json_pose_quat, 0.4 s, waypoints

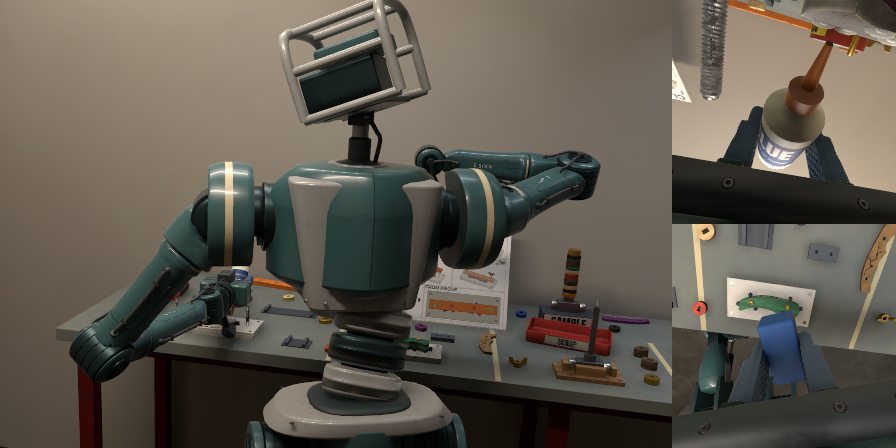R 292 -210 1026, 1 0 -100, 1 -100 0, 30. L 499 173 909, 94 -35 0, 35 94 -1, 39. Base. Camera -1063 243 1388, 96 -18 -21, -18 -98 5
{"right": {"position": [0.292, -0.210, 1.026], "rotation": [0.000, -1.000, -0.004, -0.006], "gripper": 0.030}, "left": {"position": [0.499, 0.173, 0.909], "rotation": [0.695, 0.122, 0.696, -0.131], "gripper": 0.039}, "base": [0.000, 0.000, 0.000]}

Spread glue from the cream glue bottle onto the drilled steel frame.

{"right": {"position": [0.292, -0.210, 1.027], "gripper": 0.021}, "left": {"position": [0.496, 0.176, 0.903], "gripper": 0.034}}
